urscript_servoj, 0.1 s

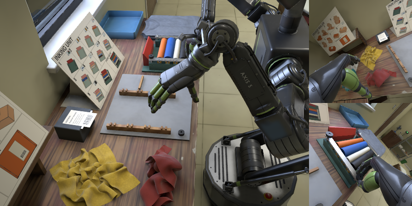R joints 125 21 -117 124 97 -97 158, 376 -138 91, 1 0 -100, 41 -91 0, 13, tips 8 32 123, 25 58 125, 3 62 125, -10 43 56, -22 42 51. L joints 126 75 -75 97 83 -107 31, 401 448 329, 1 0 -100, -97 -25 -1, 96, tips 15 12 123, 21 -106 124, 4 -106 125, -13 -107 122, -28 -104 102. Torso joints 286. Base. Camera 347 999 829, 14 -72 -67, -99 -15 -5
servoj([2.1810, 0.3700, -2.0352, 2.1556, 1.6931, -1.7005, 2.7578]) # right
rq_move(220) # right
set_thumb([0.008, 0.032, 0.123]) # right
set_index([0.025, 0.058, 0.125]) # right
set_middle([0.003, 0.062, 0.125]) # right
set_ring([-0.010, 0.043, 0.056]) # right
set_little([-0.022, 0.042, 0.051]) # right
servoj([2.1919, 1.3114, -1.3056, 1.6956, 1.4461, -1.8739, 0.5467]) # left
rq_move(0) # left
set_thumb([0.015, 0.012, 0.123]) # left
set_index([0.021, -0.106, 0.124]) # left
set_middle([0.004, -0.106, 0.125]) # left
set_ring([-0.013, -0.107, 0.122]) # left
set_little([-0.028, -0.104, 0.102]) # left
set_torso([0.286])
set_base([0.000, 0.000, 0.0000])

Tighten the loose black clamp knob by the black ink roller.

servoj([2.1816, 0.3802, -2.0343, 2.1616, 1.6899, -1.6981, 2.7453]) # right
rq_move(255) # right
set_thumb([0.019, 0.066, 0.108]) # right
set_index([0.021, 0.043, 0.118]) # right
set_middle([0.005, 0.045, 0.117]) # right
set_little([-0.021, 0.041, 0.052]) # right
